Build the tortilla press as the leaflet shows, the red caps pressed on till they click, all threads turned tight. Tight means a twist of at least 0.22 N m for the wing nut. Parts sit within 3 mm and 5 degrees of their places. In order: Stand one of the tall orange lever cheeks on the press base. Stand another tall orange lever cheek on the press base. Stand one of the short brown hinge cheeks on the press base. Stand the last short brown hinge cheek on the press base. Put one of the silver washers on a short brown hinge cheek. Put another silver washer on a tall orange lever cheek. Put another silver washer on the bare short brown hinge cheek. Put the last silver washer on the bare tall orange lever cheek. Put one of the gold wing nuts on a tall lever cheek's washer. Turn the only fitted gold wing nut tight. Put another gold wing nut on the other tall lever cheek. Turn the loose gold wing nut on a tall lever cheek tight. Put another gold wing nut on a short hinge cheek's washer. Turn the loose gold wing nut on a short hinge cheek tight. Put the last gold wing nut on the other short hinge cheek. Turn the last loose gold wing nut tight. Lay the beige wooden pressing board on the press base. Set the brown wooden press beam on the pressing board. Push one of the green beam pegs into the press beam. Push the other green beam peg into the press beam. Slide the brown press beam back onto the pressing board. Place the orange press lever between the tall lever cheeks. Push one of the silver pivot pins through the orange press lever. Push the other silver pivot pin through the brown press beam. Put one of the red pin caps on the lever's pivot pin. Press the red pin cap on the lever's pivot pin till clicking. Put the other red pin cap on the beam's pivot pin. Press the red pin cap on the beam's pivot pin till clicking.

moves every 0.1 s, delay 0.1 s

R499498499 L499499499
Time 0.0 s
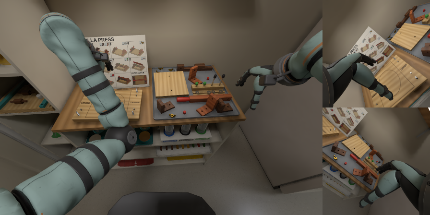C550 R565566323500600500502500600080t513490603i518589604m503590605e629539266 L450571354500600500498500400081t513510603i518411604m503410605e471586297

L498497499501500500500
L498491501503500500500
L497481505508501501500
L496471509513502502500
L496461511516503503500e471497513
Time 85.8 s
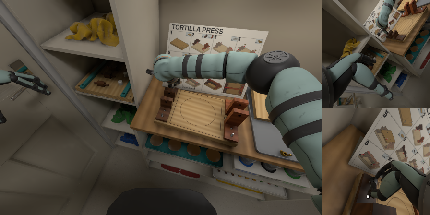C553 R517611369500600500563500578008t515524591i515553591m506537555e562544310 L421558301500600500449500414081t513510603i518411604m503410605e381509214

R501501499
R501503499
R501503499
R501503499
R501503499
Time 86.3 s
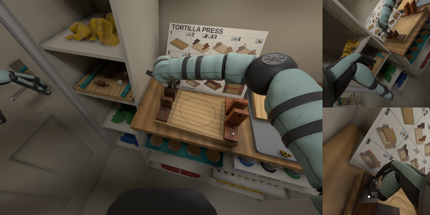C553 R517613369500600500563500578008t515524591i515553591m506537555e562545310 L421558301500600500449500414081t513510603i518411604m503410605e381509214

R501502499
hold
hold
hold
Rt500502499i500499499
Rt500499500i500499500
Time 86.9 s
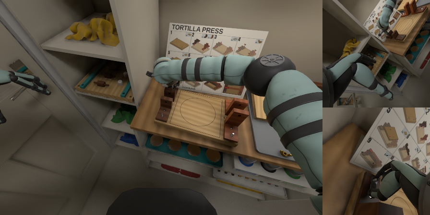C553 R517614369500600500563500578008t515524591i515553591m506537555e562546310 L421558301500600500449500414081t513510603i518411604m503410605e381509214

Ri500501500
Rt500498500i500502500
Rt499496500i499505500m500500501
Rt499497500m500499504
Rt500498500m500500505
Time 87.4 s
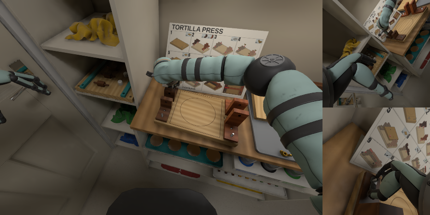C553 R517614369500600500563500578012t514521590i514556591m506537555e561546310 L421558301500600500449500414081t513510603i518411604m503410605e381509214

Rm500500505
R501491499t500498500i500503500m500500504
R501477499
R509468496500502500500
R523466491500506500500e519473497
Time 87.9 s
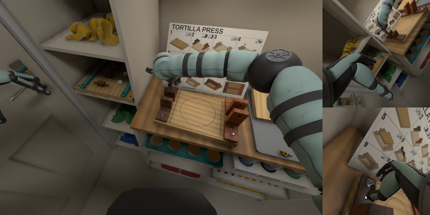C553 R518608369500600500563500578016t514519590i514560591m506536562e562543310 L421558301500600500449500414081t513510603i518411604m503410605e381509214

R538473486500510500500
R552485482500513500500
R559494481500515500500
R560498480499516500500
R560499479499516500500
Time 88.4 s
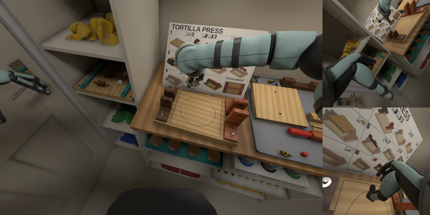C553 R542598360499600501578500562017t514519590i514560591m506536562e580531306 L421558301500600500449500414081t513510603i518411604m503410605e381509214

R560499479499516499500
R560499479499516499500
R560499479499516500500
R561499479499516500500
R561499479500516499500
